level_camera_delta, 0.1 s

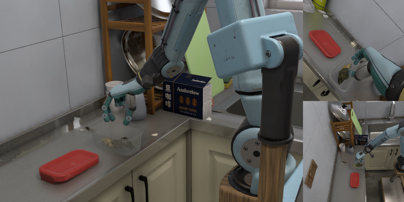R -114 483 1170, -18 98 4, -95 -19 24, 33, tips 12 26 125, 21 80 125, 4 68 126, -10 43 55, -22 42 51. Camera 582, -1 34 94, 100 3 0

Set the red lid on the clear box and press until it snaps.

R472474474499509514500t500500500i500500500m500500500r500500500l500500500
